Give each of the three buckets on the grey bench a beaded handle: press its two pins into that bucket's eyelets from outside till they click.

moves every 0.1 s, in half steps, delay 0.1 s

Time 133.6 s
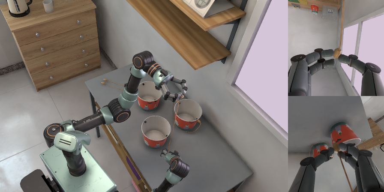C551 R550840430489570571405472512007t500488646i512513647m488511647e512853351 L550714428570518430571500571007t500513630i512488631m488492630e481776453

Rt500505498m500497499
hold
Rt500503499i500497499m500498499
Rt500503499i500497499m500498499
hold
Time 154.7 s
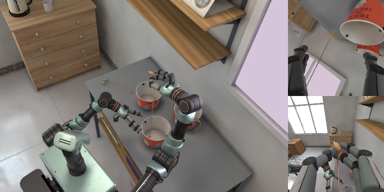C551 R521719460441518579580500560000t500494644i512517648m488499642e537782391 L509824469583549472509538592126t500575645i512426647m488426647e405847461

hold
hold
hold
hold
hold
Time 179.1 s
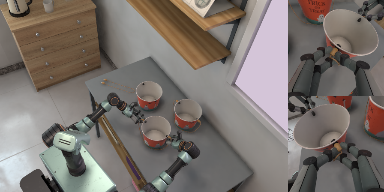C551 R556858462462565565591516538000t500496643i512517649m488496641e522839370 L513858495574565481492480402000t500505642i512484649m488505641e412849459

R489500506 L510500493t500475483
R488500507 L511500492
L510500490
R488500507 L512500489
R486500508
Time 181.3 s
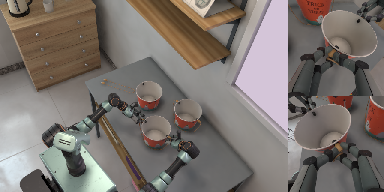C551 R555858462462565566591516538000t500497642i512518649m488496641e522839370 L514857494574565481492480402000t500502641i512483649m488506640e413849458

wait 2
Rt500524485i500465483m500489494 Lt500480487i500535482m500510494
Rt500519489i500469486m500493496 L497502500t500485491i500530486m500506497
R500500500t500514493i500474489m500497499 Lt500490495i500526489m500502500
Rt500508496i500479492m500501501 L497504500t500495498i500521492m500498502
R499500498t500505498i500482494m500504502 L496504501t500498500i500518494m500495503
Rt500504499i500484495m500505503 Lt500499500i500516494m500494502
R499500498t500503500i500485495m500505503 Lt500500501m500494503
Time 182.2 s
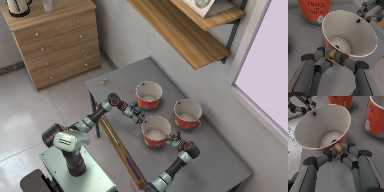C551 R555858462461565565591516538000t500495643i512518649m488499642e522839370 L514857494574564481492480402000t500504642i512483650m488504642e413849459

Rt500502500i500486495m500505503 Lt500501501i500514495m500493503
Rt500501499m500505502 Lt500501501m500493504
Rt500501499m500505502 Lt500501501i500513495
Rt500501500i500487496m500506503 L497504500t500502501i500513496m500492504
R500502500t500501500i500488496 L497504502i500512496
R502502503t500500501m500507503 L498504504t500502501
R504502505t500497500i500491496m500509503 L499504506t500505501i500508496m500488504
R505502504t500492501i500497497m500514503 L500506507t500509502i500503497m500483505
Rt500490500i500501497m500515502 Lt500512502i500499497m500479505
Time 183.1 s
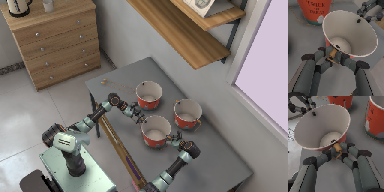C551 R556858463461565565591516538001t500491645i512516649m488502644e523838371 L514857495574564481492480402000t500506643i512484650m488504642e413849459

R503500498t500492500m500511501 L495504504i500498498m500477506
R504498495t500494500i500504500 Lt500508502i500499498m500479504
R502496493i500502500 L494498499t500505501m500491501
R501496492 L492498499m500498500
R503498490i500501500m500501500 L490498500t500503500i500499500
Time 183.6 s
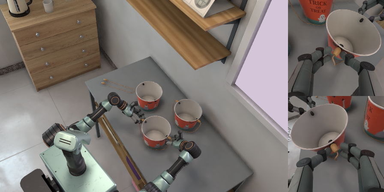C551 R557859463461565565591516538020t500481645i512518646m488517646e524838370 L513858496574565481492480402020t500518645i512483646m488480647e413848460

R507498490 L490496503t500501500
R509494486t500499500i500503500m500503500 L485494504t500502500i500497500m500499500
R511488482 L481488504t500501500
R512482479t500499500 L478482504
R508482481 L481482502
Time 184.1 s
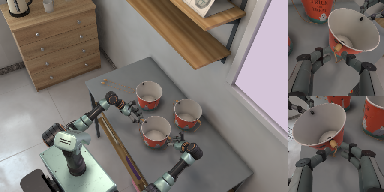C551 R559858460461565565591516538023t500479646i512520646m488520646e525838368 L509857498574565481492480402024t500521646i512480646m488480647e408847461

R506480485 L484480502
R508464484 L482464503
R510442483t500496500i500504500m500504500 L482442503498500501500t500498500i500502500m500502500
R507420482t500493500i500506500m500507500 L484420502i500501500m500501500
R502408486498500501500i500506500m500506500 L486408498i500502500m500502500
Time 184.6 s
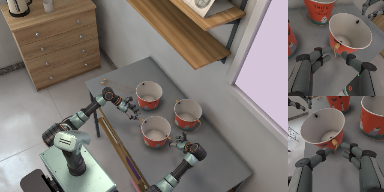C551 R562849456461565565591516538026t500478646i512521646m488521646e528837367 L505849499574565481492479402025t500521646i512480646m488480647e403843467

R501424492500500500500 L493424498t500499500i500501500
R502450496 L499448498502500499500
R502474499 L500472497
hold
hold
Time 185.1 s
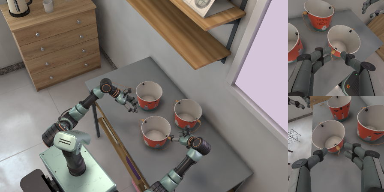C551 R562832454462565565591516538038t500472646i512527646m488527646e533832369 L503832499574565481492480402021t500519646i512481646m488481647e404837474

hold
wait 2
B501504499
B502512497
B503521495
B504530494
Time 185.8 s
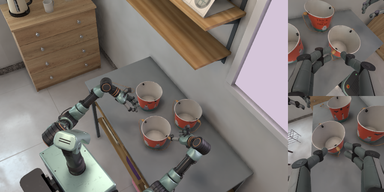C551 R562832455462565566591516538038t500472646i512527646m488527646e532832371 L503832501573565481492480402021t500519646i512481646m488482647e403837476

B505537493
B506544491
B507550489
B507555488
B508561487
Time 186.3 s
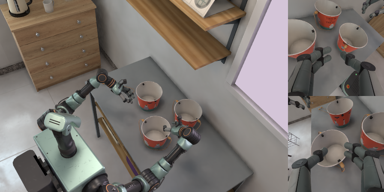C551 R552832471464565567593516534038t500472646i512527646m488527646e520832386 L494832519573565478488480403021t500519646i512481646m488482647e395837494

B509565486
B510566486
R499498498 B510569486
B510569485
B510568485
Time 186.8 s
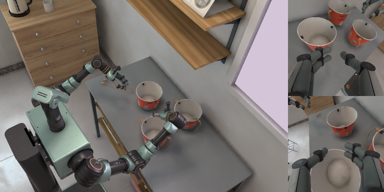C551 R538832496468565569594516529038t500472646i512527646m488527646e502832412 L483832547571565474483480403021t500519646i512481646m488482647e383837527

B510567486
B509564487
B508560487
B508556488
B507550489
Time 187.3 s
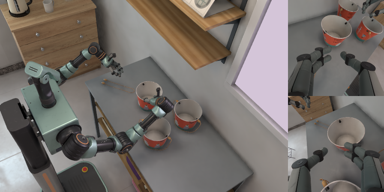C551 R526832521471565570596516524038t500472646i512527646m488527646e486832439 L474832574570565470478480405021t500519646i512481646m488482647e373837560

B506544490
B505536492
B504528494
B503521496
B501513497
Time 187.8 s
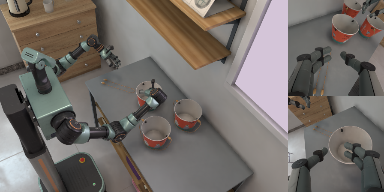C551 R520832536474565571596516521038t500472646i512527646m488527646e476832456 L469832591569565468475480405021t500519646i512481646m488482647e367837582

hold
hold
hold
hold
hold
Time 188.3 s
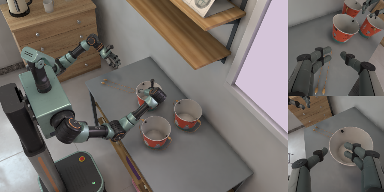C551 R519832536474565571596516521038t500472646i512527646m488527646e474832459 L469832591569565468475480405021t500519646i512481646m488482647e366837585

hold
hold
hold
hold
Lt500504501i500497501m500497501
